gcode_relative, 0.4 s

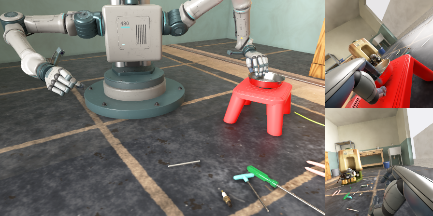R 498 -186 246, 24 83 -51, 90 1 43, 20, tips 17 20 105, 17 75 105, 6 36 87, -8 31 78, -18 33 70. L 263 542 177, 53 0 -85, -85 7 -53, 23, tips 16 -29 121, 20 -68 123, 4 -66 123, -13 -66 119, -27 -73 108. Camera 1231 -62 505, -89 15 -42, 17 99 0

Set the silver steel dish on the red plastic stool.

T1 G91 G1 X0.0 Y0.0 Z0.0 A0.0 B0.0 C0.0 S20.3
T2 G91 G1 X-0.9 Y0.2 Z2.0 A0.0 B0.0 C0.0 S25.6
T2 M100 (index) 0.5 1.4 0.1
T2 M100 (little) 0.0 1.3 0.0
